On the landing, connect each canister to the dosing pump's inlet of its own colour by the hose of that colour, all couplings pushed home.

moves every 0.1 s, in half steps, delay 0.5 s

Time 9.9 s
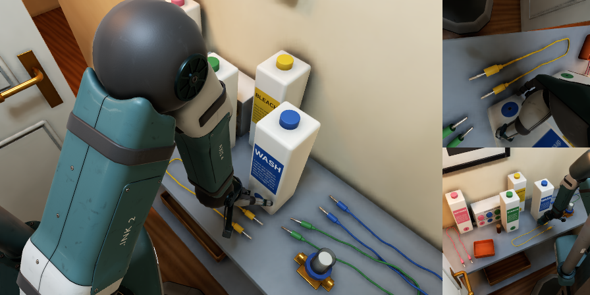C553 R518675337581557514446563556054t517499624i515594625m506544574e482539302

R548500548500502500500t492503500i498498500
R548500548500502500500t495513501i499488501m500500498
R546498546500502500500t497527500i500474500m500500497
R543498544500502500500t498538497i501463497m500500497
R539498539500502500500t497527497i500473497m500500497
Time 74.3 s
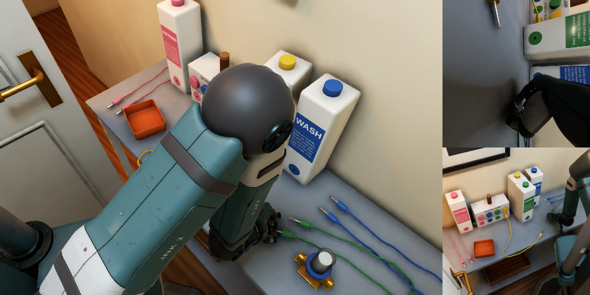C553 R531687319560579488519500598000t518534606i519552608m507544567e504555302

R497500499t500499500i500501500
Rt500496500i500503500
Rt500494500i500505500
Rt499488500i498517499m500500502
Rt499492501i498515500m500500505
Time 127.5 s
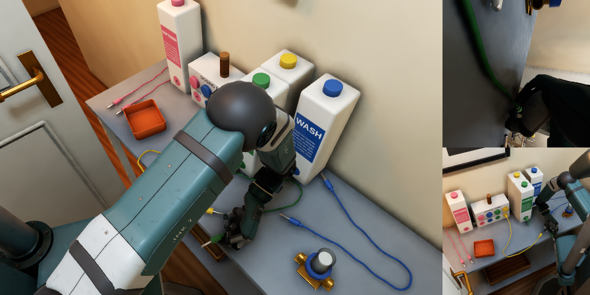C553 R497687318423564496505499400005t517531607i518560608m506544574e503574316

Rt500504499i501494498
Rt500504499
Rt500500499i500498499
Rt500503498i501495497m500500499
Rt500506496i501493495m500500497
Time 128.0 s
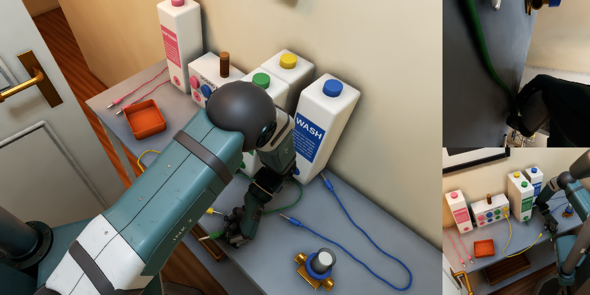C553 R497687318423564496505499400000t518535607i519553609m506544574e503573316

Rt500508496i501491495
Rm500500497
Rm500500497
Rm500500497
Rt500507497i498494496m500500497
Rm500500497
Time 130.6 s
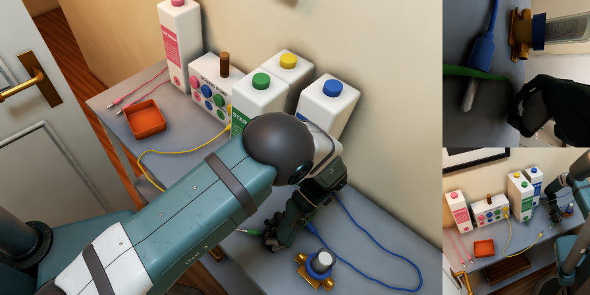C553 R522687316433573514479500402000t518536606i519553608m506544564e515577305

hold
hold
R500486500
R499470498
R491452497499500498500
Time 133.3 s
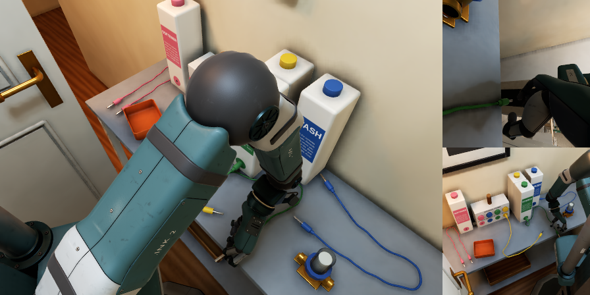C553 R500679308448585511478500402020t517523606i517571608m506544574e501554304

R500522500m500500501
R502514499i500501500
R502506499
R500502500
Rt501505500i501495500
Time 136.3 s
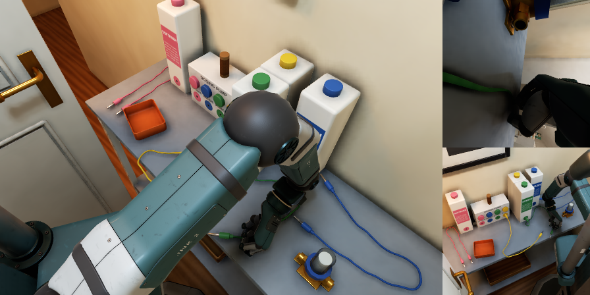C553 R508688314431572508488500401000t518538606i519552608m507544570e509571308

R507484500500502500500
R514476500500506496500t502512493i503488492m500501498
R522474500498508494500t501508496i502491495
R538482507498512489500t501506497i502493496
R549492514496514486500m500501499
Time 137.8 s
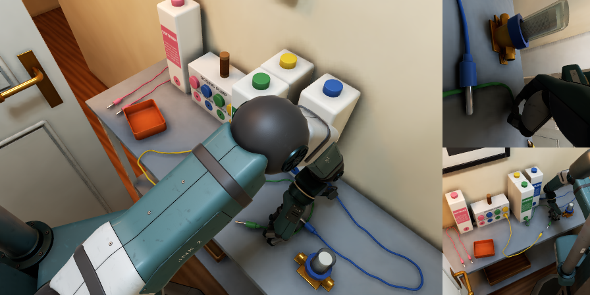C553 R525687320454588516467499406000t518538606i519552608m507545562e512570305

Rt499486500i498520499m499499510
Rt499484501i498519500m500499506
Rm500500506
Rm500500504
Rt500498500i500501500
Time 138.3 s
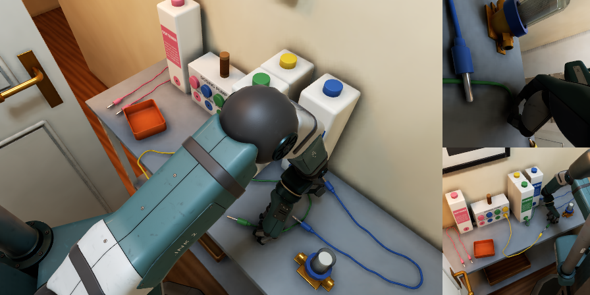C553 R519688320455588514470500405000t518538606i519553608m507545564e508568308

hold
hold
R499484498
R495468496
R480454491500496504500
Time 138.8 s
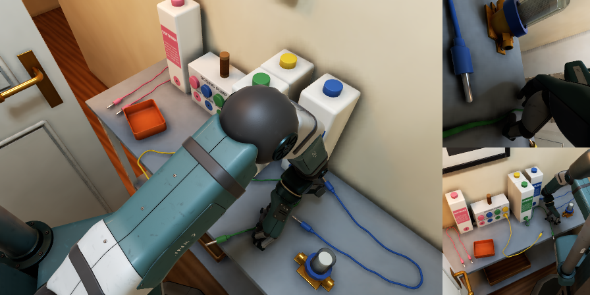C553 R519688320455588514470500405022t517521607i517574608m506544573e508568307

R466450488501490509500
R449464488501484513500
R439486487504478517500
R443500489504478517500
R451502491503482515500
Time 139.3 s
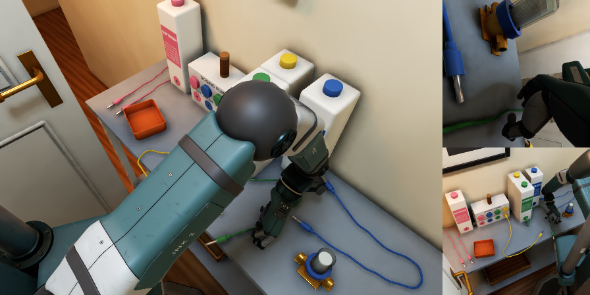C553 R518684320455588514470500405023t517521606i517574608m506544574e507565307

R462502493502486511500
R473502496501490509500
R486502497
hold
R502500499500500500500
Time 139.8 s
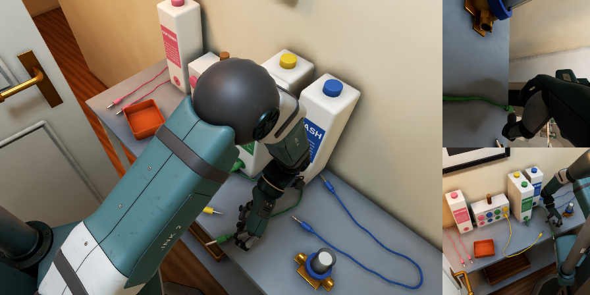C553 R504678317443582508486500401023t517521606i517574608m506544574e501558307

hold
R500500500
hold
hold
R492502495500496504500
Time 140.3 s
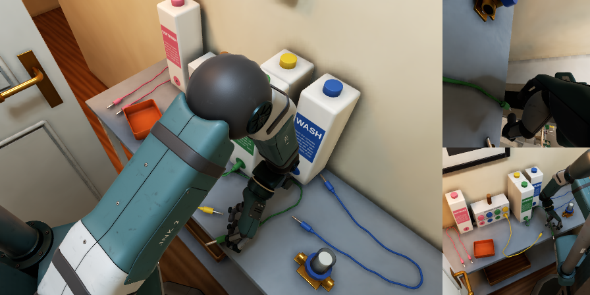C553 R499678316439579504492500400023t517521606i517574608m506544574e499558309

R482506490500492512500
R472514487499488517500
R468520487501486521500
R475526490501488516500
R484528494499492510500
R493528497
R499524498
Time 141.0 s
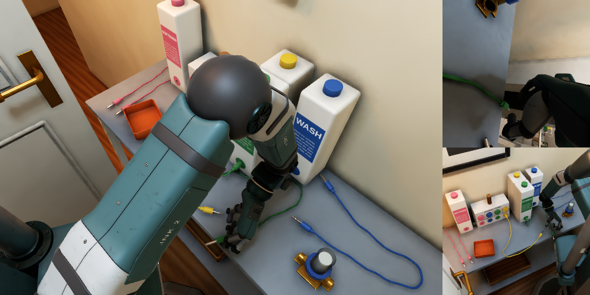C553 R498678315436576503495500400023t517521606i517574608m506544574e499559310

R502518499
R502514499
hold
hold
Rt500505500i500495500
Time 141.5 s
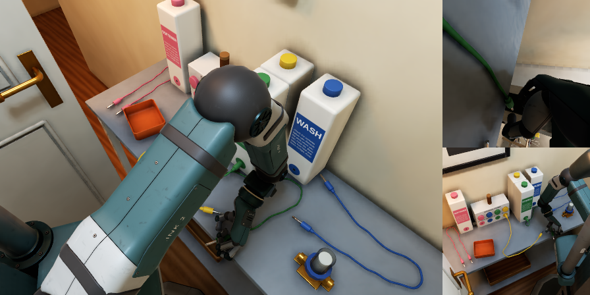C553 R492684312427568497504499400023t517521606i517574608m506544574e501566314

hold
Ri500495500
Rt501502500i501495500
Rt501501500i501495500
Rt501501500i501495500
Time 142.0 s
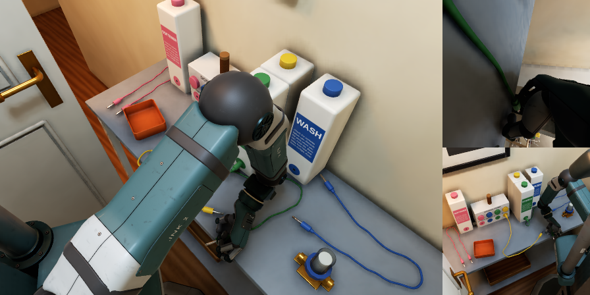C553 R492688312427568497504499400023t517521606i517574608m506544574e501568315

Rt500503500i500495500
Rt500504500i500495500
Rt500504500i500495500
Rt501504500i501495500
Ri500497500
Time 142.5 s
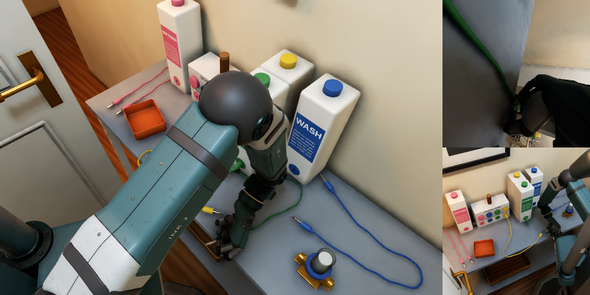C553 R492688312427568497504499400014t517526606i518566608m506544574e501568315

Rt501504498i501495497m500500499
Rt501510495i502489493m500500497
Rt502516492i504484489
Rt501514493m500500497
Rt501512496i503485492m500500497
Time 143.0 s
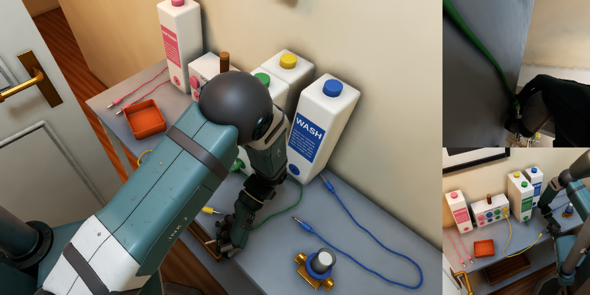C553 R492688312427568497504499400007t517530607i518560608m506544574e501568315

Rt500507498i502489494m500500497
Rt500506498i502489494m500500497
Rm500500497
Rm500500497
R506498501500500500500
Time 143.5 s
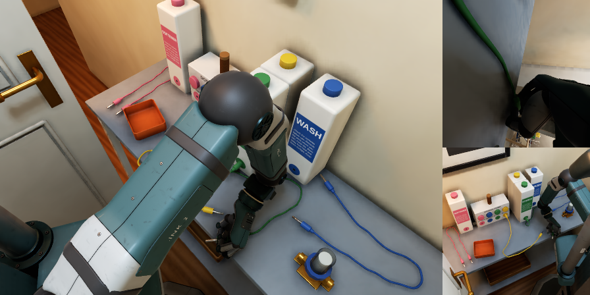C553 R492688312427568497504499400003t518533604i518559608m506544571e501568315

R510496505500502500500m500500497
R523496509500504500500
R532498513500504500500
R540500517501506502500t500505498m500501498
R544502520500506500500
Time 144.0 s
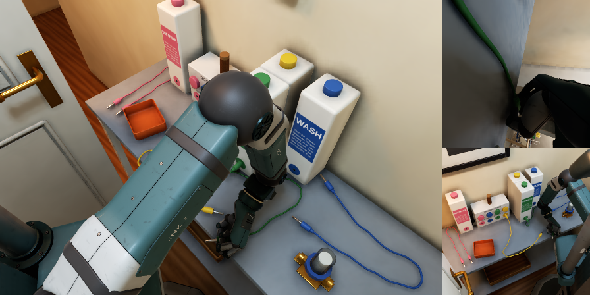C553 R492688312427568497504499400003t518534605i518559609m506544567e501568315

R537502517500506500500
R526502511500506496500
R513502506499510479500
R504500502498518463500
R498500501496526453500t500506498i503487492
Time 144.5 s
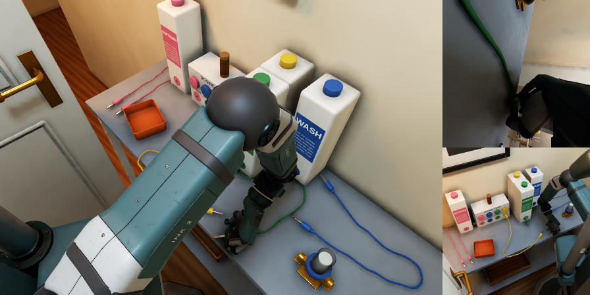C553 R498687315427568500500500400003t518534605i518559609m506544563e504570314

R498500501493530452500t500505498i503488492
R498500501494526461500
R500502500494520473500t500507497i501487491
R500500500496512486500i500488492
hold
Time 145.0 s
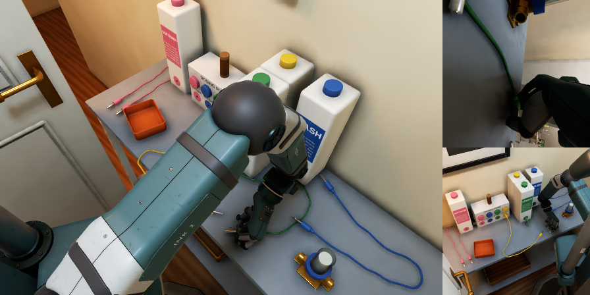C553 R505688318437577505491499400003t518534605i518559609m506545562e505569312

Rt502510496i494489494
Rt503506497i495492495
Rt503506497i496491495
hold
hold
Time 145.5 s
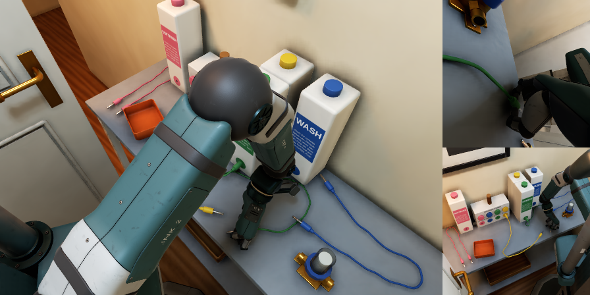C553 R505688319465593511470500405002t517533606i527556606m506545562e500560310

R500500500
hold
hold
R500492500
R500480500
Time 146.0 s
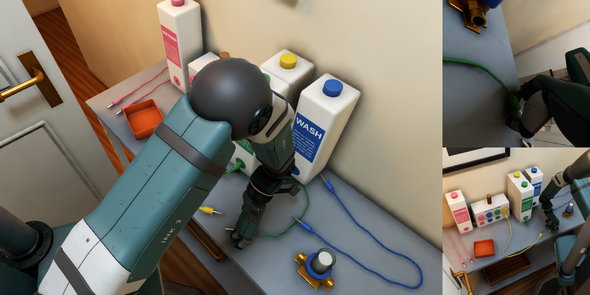C553 R505688319465593511470500405003t518533607i520558608m506545562e500560311

R498466501504496500500
R497454502507494500500
R493448504513486501500
R491446508521478503500
R489454509528470503500t501509495i501488493
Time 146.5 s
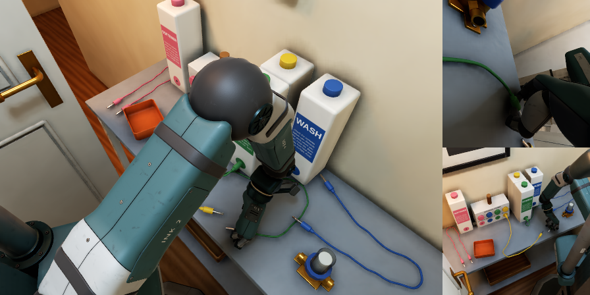C553 R505688319465593511470500405003t518533607i519558608m506545562e500560310

R488464510532466501500t501511494i502487492
R484474513536460501500t501514493i503485491
R484482515538454499500t502515492i504484490
R483490518538450497500t501514493i503485491
R484494520537448498500i503485490
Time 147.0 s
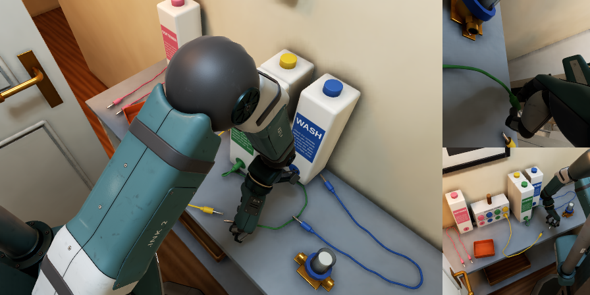C553 R504677320463592515477507403003t518533607i519558608m506545562e494549305

R485496521534446497500t501512494i503486492
R485496524530444495500t500510495i502488493
R482496528529442493500t500507497i501491495
R483498530527442494500
R485498531523442495500
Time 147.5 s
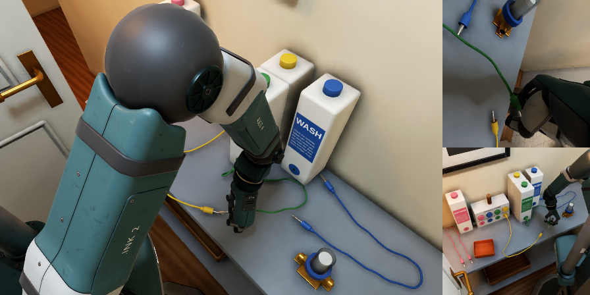C553 R500669324454584529517540410003t519533606i518557607m506545562e485537298

R484498534522440493500
R483498537519438493500
R483498540518440491500t500507496
R482500542516440492500
R480500544515438490500i502490494
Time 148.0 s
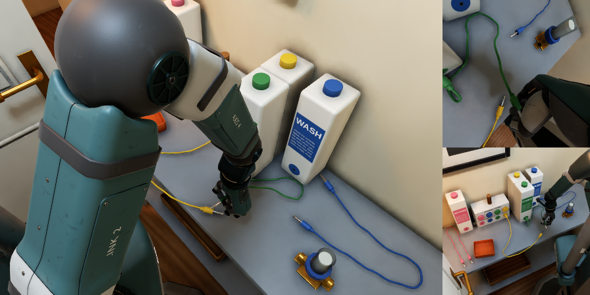C553 R495668330444579526555558440003t519533607i518558608m506545562e478533296

R482500545513438491500i502491495
R480500546512438490500
R478500547511438488500
R477500548511438488500
R477500548509438487500
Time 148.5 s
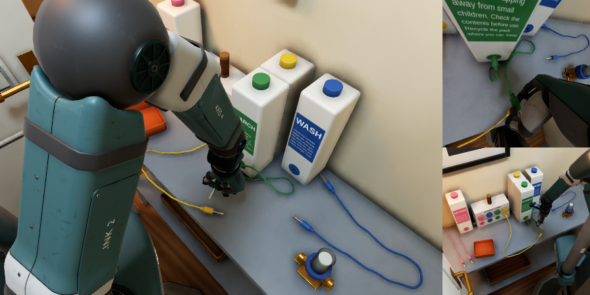C553 R490668340440580507579561489003t519533607i518558608m506545562e474533298

R477500548509440487500
R482500535508456490500
R491500515
hold
hold
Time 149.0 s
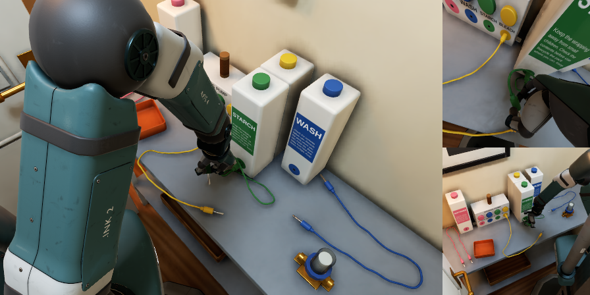C553 R485668352453586482573550546003t519533607i519558608m506545562e471535302

hold
R491500520505474492500
R483502540509450487500
R478504550508440483500
R476504551510438482500
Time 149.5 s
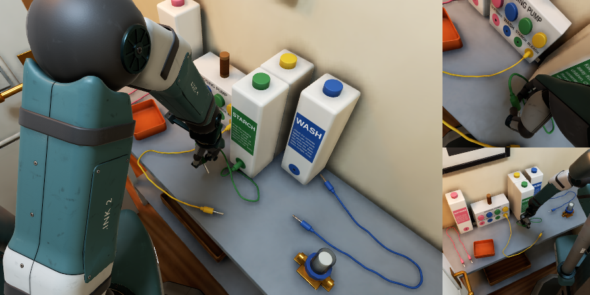C553 R482669359466590473558543569003t519533607i519558608m506545562e469536305

R477504548510438482500
R477504548509440480500t499508496i501490494
R478506550510442479500t499510495i502488493
R478506550511442476500t499508496i502490494
R479508549511442476500t500510495i503488493
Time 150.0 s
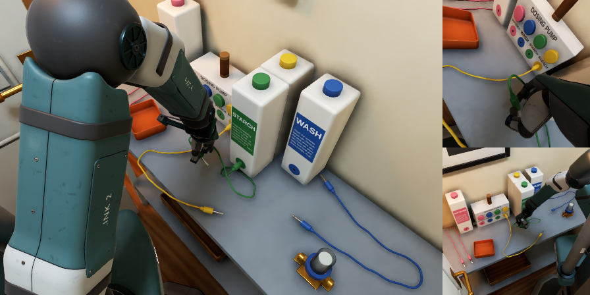C553 R480669366481593469539536585003t519533607i519558608m506545562e467537308

R479508549510442475500t501512494i502486492
R483510547508446476500t501514492i501485490
R484510546509452477500t503515491i498485489
R486512545509456477500t504517490i501482487
R488512544508460478500i503482488
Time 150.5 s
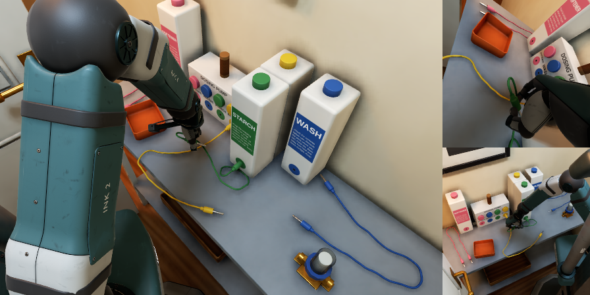C553 R476671379516596476494525597003t518533606i519558608m506545562e462541314

R492512543507464481500
R494514542507468481500t502516491
R495516541506472484500
R497518540506478487500
R501518538505484490500
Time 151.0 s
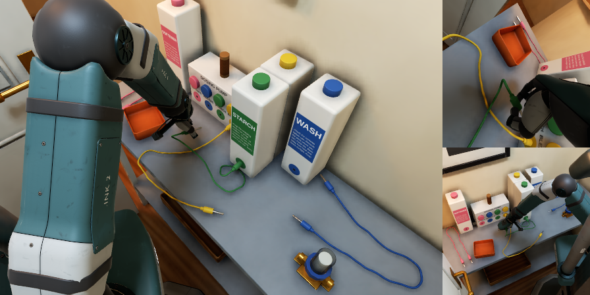C553 R473673392543590497455524586002t517534606i518557607m506545562e459546320

R504516533505490492500
R505512526502494496500
R505508518t502515492i503483489
R504504509t502513493i503485490
R501502502t501509496i502488493m500501499
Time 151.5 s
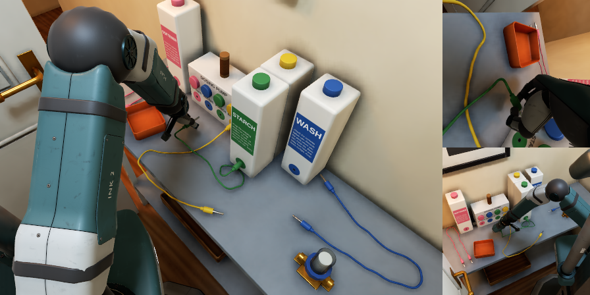C553 R473677403555582514438529573002t518534606i519557607m506545562e458553325

Rt501505498i501491495
hold
Rt501506497m500500501
hold
hold
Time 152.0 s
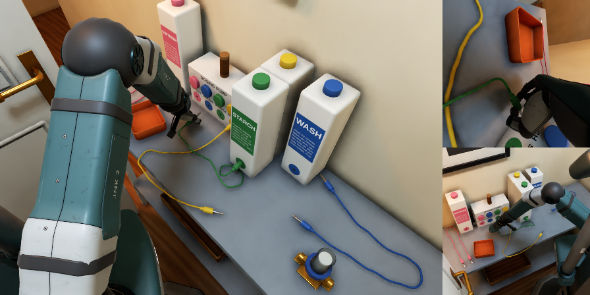C553 R474680411558579520435530569002t518534606i519557608m506545562e458558329

R509500496497500499500
R519500493494500499500
R530500490494502499500
R533502488493504500500
R533502488492504498500
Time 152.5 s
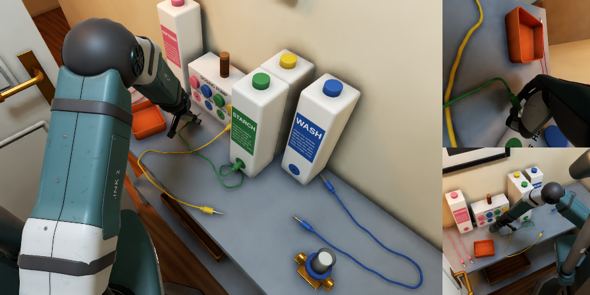C553 R474680411558579520435530569003t518533606i518558608m506546562e458558329

R531502489492502498500
R528500492494502499500
R525500494494502499500
R521500499
R517500504497500499500
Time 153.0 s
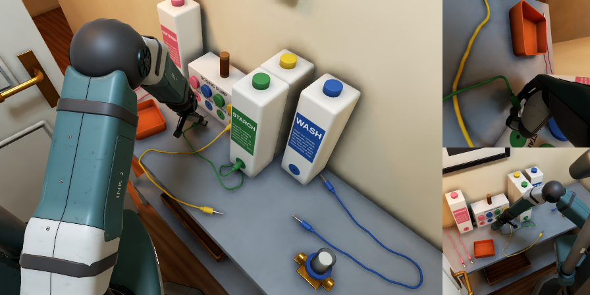C553 R480680408559580515436534569003t518533606i518558608m506546563e460558328

R512500504
R508500505
hold
R503500501500500500500
hold
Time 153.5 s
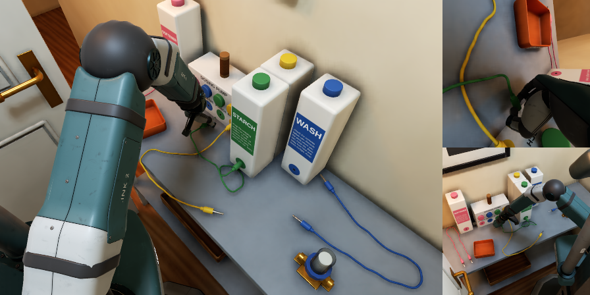C553 R486681407560580510437538568003t518533606i518558608m506546563e464559328

hold
hold
R501498502502498499500
R502498503503496498500
R503500505
R506500506502498499500
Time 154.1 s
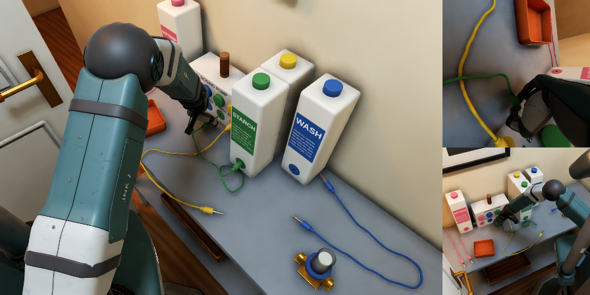C553 R488681408560580510437539568003t518533606i518558608m506546563e465560329

R507500507
R510500508499500498500
R509500506
R506500506
R503500505
R505498504
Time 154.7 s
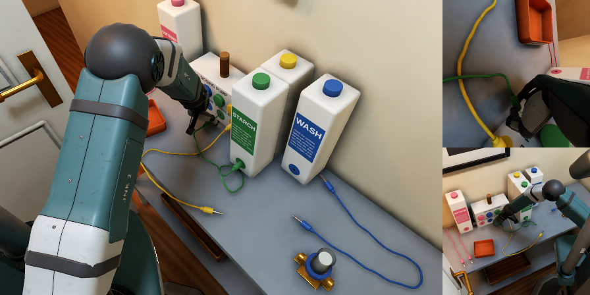C553 R489681409561578512437539567003t518533606i518558608m506546563e465560329

hold
hold
hold
R503500505t500508496i502489494
R507500507t500509495i502488493
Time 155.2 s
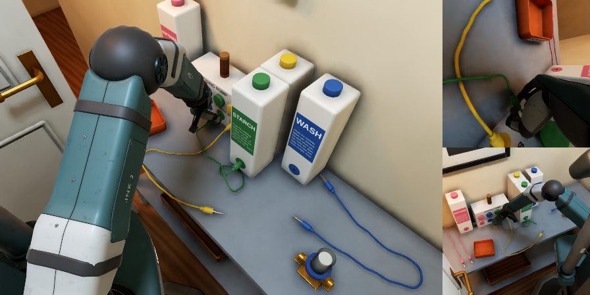C553 R490681410561578511437540567003t518533606i518558608m506546563e466561329

R510498508
R510498508499500498500
R511498510t501511494i503486491
R512500511t501513493i504484490
Rt501516492i504482489
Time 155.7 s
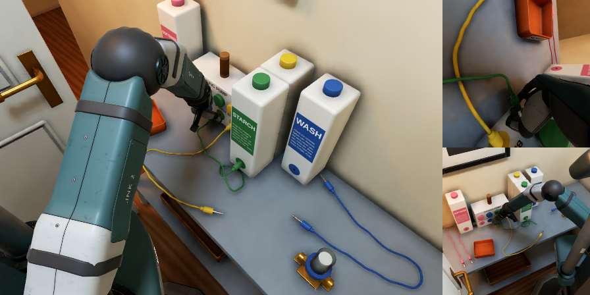C553 R491681411561578512437540567003t518533606i518558608m506546563e466562330

R507498503t500518491i504481487
Rt501520489i505479485
R504498502t501521488i505478484
R502498503
hold
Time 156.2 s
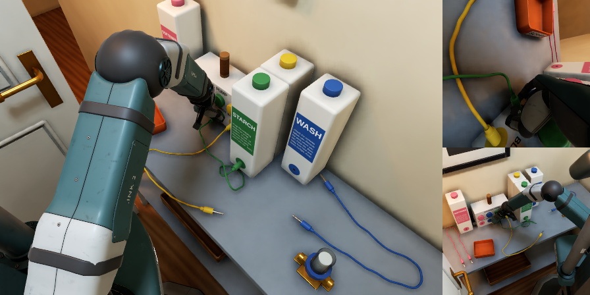C553 R493681413562578511437540566003t519534606i518558607m506546563e467563330

Rt502519489i505479484
R501498502t501518491i504480486
R501498502500500500500t501513494i503485491
Rt500505498i501494497
Rt500499500i500501500
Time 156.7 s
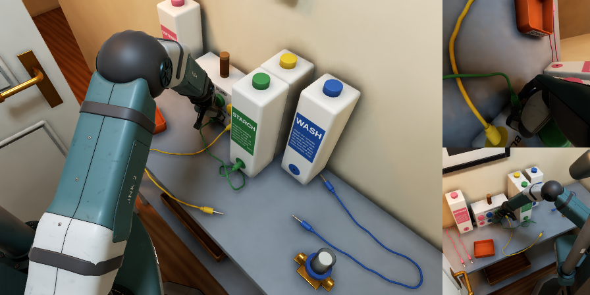C553 R494681413562578511437541566002t518534605i519557607m506546563e467563330

Rt500496501i500502500
Rt500495501i500504500
Rt499493500i499507499m500499505
Ri499508500m500499506
R499500498t499499500i499504500m500500506
R498500497m500500506
R488498489495502503500i500499500m500499505
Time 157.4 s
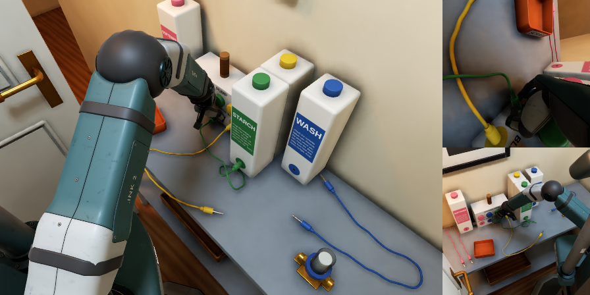C553 R493680413562578511437541566005t518532606i518560608m506546563e467563330

R474498479490506507500t500504500i500496500m500499505
R468498473488506508500t501504498i501496498m500499502
R471498473488506508500t500503500i500497500m500500501
R483498485t501504498i501495498m500500499
R494500494497502502500t500500501i500499501m500500501
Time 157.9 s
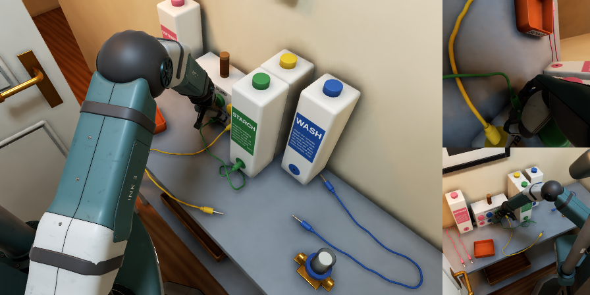C553 R494680413562578511437540566014t517527606i517567608m506545569e467563330

Rt500504498i501495498m500500499
Rt500501501i500497501m500500501
Rt500503501i500496501
Rt500502501i500497501
Rt500503501i501496501
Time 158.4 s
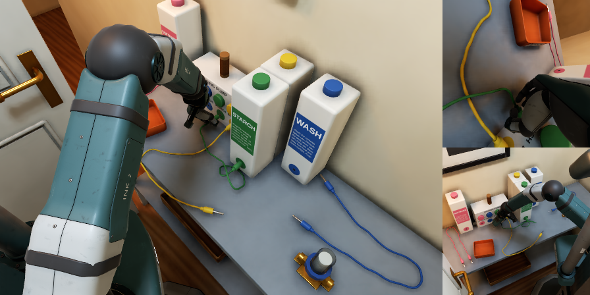C553 R487680407558582502438542566007t518531606i518563607m506544574e464561329

Rt500503500i501495500
Rt500501500i501495500
Rt500501499i500498499
Rt501506496i501494496m500500497
Rt500509495i501492495
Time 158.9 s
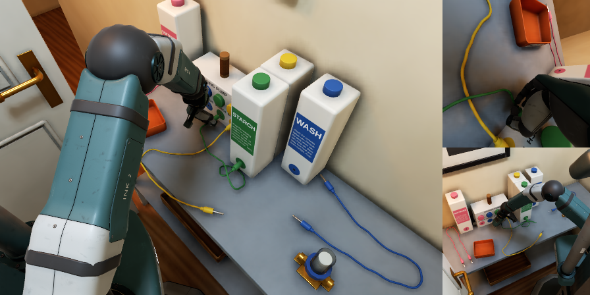C553 R487680407557582501438543566001t518535606i518558608m506543574e464561329

R502500503m500500497
R506500506t500508496m500500497
R509498511t501509496i502492496m500500497
R513498513500500500500t501511495i502490495m500500497
R513498513t501512493i502489493m500500497
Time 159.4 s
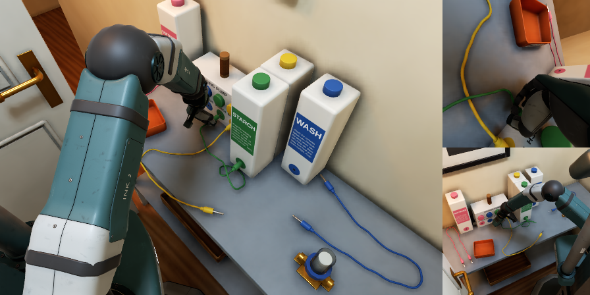C553 R487680407557582501438543566000t518536606i519554608m506544574e464561329

R514498515t500514492i499488492m500500497
R515498516t501515491i502486491m500500497
R516496518t501516491i503485491m500500497
R517496520
Rm500501498
